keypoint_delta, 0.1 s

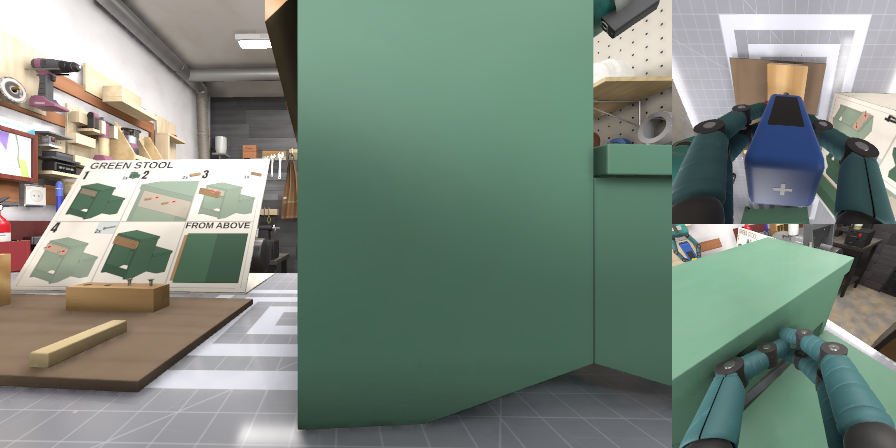R 167 -163 325, -68 47 56, 64 0 77, 0, tips 0 -2 142, 12 3 147, -12 1 146. L -593 -63 361, 1 100 0, 7 0 100, 35, tips 0 28 145, 12 -25 147, -12 -25 146. Base. Head 25 0. Camera 1080, 0 0 100, 100 0 0

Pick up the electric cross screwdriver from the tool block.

R497500500500500499500500499t500497501i500495498m500499499 L498475499499499486501499515t500465483i500531487m500530488 B500500500 E500500
